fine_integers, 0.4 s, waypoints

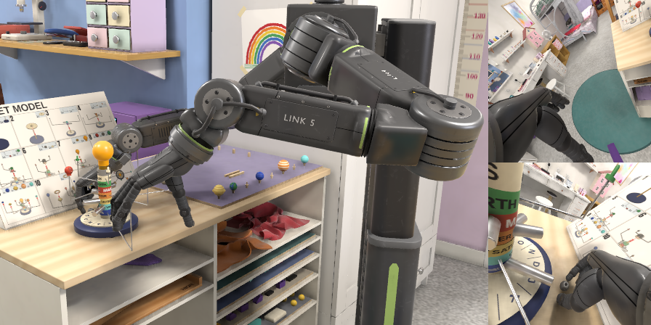R 618 -71 13, -6 15 -99, 94 35 0, 15, tips 12 20 104, 13 58 106, 5 36 63, -8 34 55, -18 33 50. L 287 471 216, 0 0 -100, -99 -17 0, 81, tips 13 10 103, 18 -89 104, 3 -90 105, -11 -90 102, -24 -88 86. Base. Camera 57 1223 525, 13 -95 -27, -99 -14 2
61788,-7051,1284,-17082,-24711,-1362,1463,1227,2004,10441,1284,5805,10550,544,3649,6267,-808,3384,5508,-1832,3291,4966,28697,47117,21618,-24022,20193,-13,8060,1267,1034,10331,1773,-8906,10425,333,-8956,10524,-1054,-9009,10211,-2367,-8789,8573,0,0,0

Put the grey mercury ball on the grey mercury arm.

61793,-7060,1290,-17083,-24712,-1363,311,1259,2790,10444,1288,4864,10561,541,3646,6273,-810,3387,5496,-1810,3295,4904,28699,47102,21626,-24014,20185,-14,8060,1267,1034,10331,1773,-8906,10425,333,-8956,10524,-1054,-9009,10211,-2367,-8789,8573,0,4,2
